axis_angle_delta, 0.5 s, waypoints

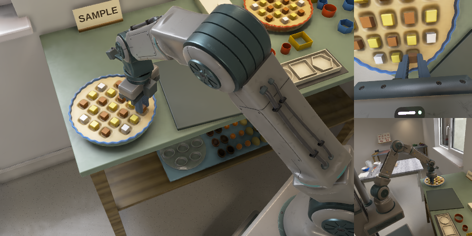R 585 32 53, 0 0 -100, 16 -99 0, 16. Camera 107 407 829, 40 -43 -81, -73 -68 1

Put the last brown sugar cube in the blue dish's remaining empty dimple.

position: 0.0 0.0 -0.9; rotation: -0.15 -0.91 0.39 0.1; gripper: 2.6
